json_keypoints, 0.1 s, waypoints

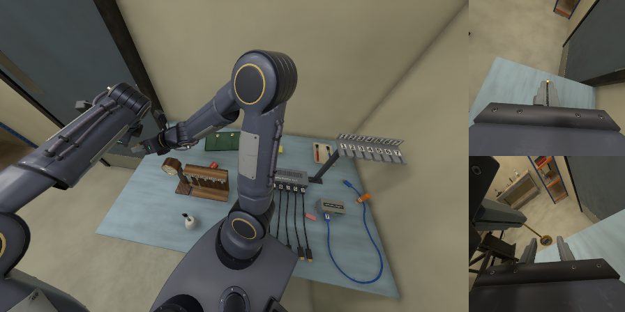R 531 -148 287, 77 48 -41, 29 -85 -45, 40. L 548 -118 350, 61 22 -76, 57 -79 23, 2. Base. Head -53 53. Camera 18 -60 740, 37 -48 -80, -79 -61 0
{"right": {"points": [438.0, -205.3, 336.2, 522.2, -122.1, 300.4, 539.6, -173.1, 273.5]}, "left": {"points": [474.9, -145.1, 441.0, 554.3, -126.8, 352.2, 541.8, -109.7, 347.2]}, "base": [0.0, 0.0, 0.000], "head": [-0.917, 0.924]}

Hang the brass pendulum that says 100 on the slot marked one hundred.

{"right": {"points": [434.7, -207.4, 338.6, 518.8, -124.2, 302.7, 536.5, -175.3, 276.2]}, "left": {"points": [474.7, -144.7, 441.1, 553.8, -126.4, 352.2, 542.4, -110.6, 347.6]}, "base": [0.1, -0.2, -0.001], "head": [-0.902, 0.918]}
